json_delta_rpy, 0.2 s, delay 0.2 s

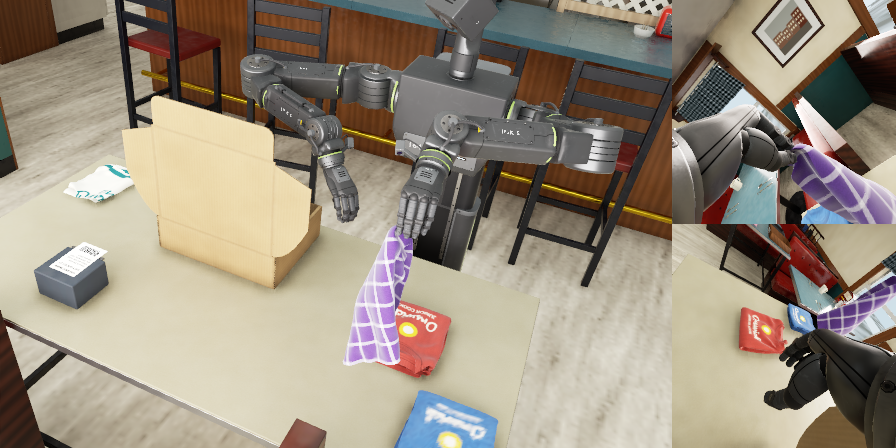R 351 -157 232, 0 0 -100, 53 85 0, 45, tips 13 11 105, 17 68 106, 4 68 105, -10 69 102, -23 70 91. L 644 61 441, 40 0 -92, -92 -1 -40, 0, tips 12 -30 105, 17 -40 105, 3 -42 105, -10 -38 102, -23 -40 92. Base. Camera 1476 245 1031, -77 -28 -58, -41 91 9

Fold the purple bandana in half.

{"right": {"position": {"x": -2.9, "y": -0.1, "z": 1.0}, "rotation": {"roll": 0.0, "pitch": -0.2, "yaw": 0.0}, "grip": 0.56}, "left": {"position": {"x": -3.5, "y": 0.0, "z": 1.9}}, "base": {"forward": -41.3, "left": 0.0, "turn_left": 0.1}}
